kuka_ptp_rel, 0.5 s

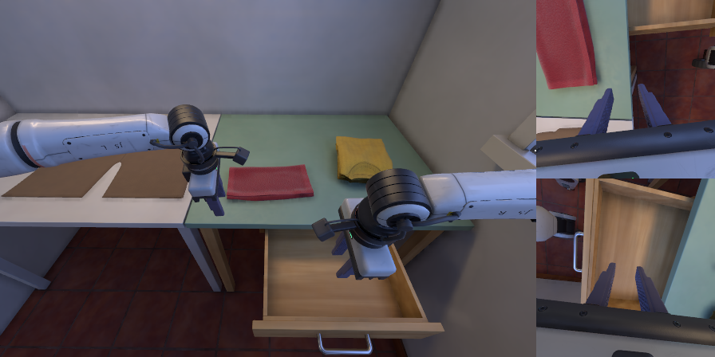R joints 92 44 -106 129 -103 77 -7, 356 -148 896, 10 1 -99, 99 7 10, 38. L joints 88 38 -96 102 -101 79 -18, 496 154 914, 16 -1 -99, -98 -12 -15, 47. Torso joints 389. Base. Head 3 45. Camera 151 4 1360, 71 4 -71, 5 -100 0

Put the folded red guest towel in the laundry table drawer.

R: PTP_REL {A1 -1.43, A2 -6.88, A3 3.07, A4 -18.97, A5 2.97, A6 -2.74, A7 -13.79}
R: GRIP(40.8)
L: PTP_REL {A1 -1.49, A2 -4.05, A3 0.57, A4 -10.02, A5 0.24, A6 -2.45, A7 -6.21}
